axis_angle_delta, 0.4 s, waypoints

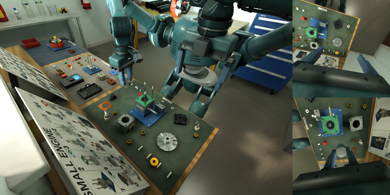R 473 -71 180, 0 0 -100, 99 11 0, 32. L 436 202 305, 0 0 -100, 0 100 0, 110. Base. Camera 791 318 528, -56 -49 -67, -67 74 2

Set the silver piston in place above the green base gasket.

right position: -2.7 6.1 5.2; rotation: -0.01 0.00 -1.00 6.7; gripper: 2.2
left position: 0.0 0.0 0.0
